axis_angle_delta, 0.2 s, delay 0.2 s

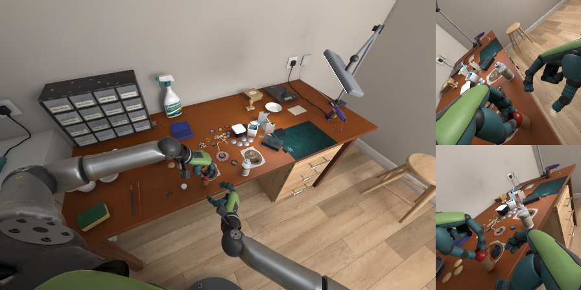R 427 182 67, 31 84 -46, 94 -34 0, 56, tips 15 11 124, 24 82 125, 6 83 125, -10 40 66, -21 39 59. L 465 254 96, 0 0 -100, -77 64 0, 10, tips 16 -36 123, 24 -61 125, 6 -61 124, -10 -43 56, -22 -42 51. Camera 122 33 702, 62 29 -73, 42 -91 0

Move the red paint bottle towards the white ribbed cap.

right position: 0.0 0.0 0.0; gripper: 5.7; thumb: 0.0 0.0 0.0; index: 0.0 0.0 0.0; middle: 0.0 0.0 0.0; ring: 0.0 0.0 0.0; little: 0.0 0.0 0.0
left position: -1.0 -0.6 -1.5; rotation: -0.34 0.94 -0.11 0.2; gripper: 0.0; thumb: 0.1 -1.7 -0.6; index: -0.2 1.1 -0.4; middle: 0.0 0.9 -0.4; ring: 0.0 0.0 0.0; little: 0.1 0.1 0.1
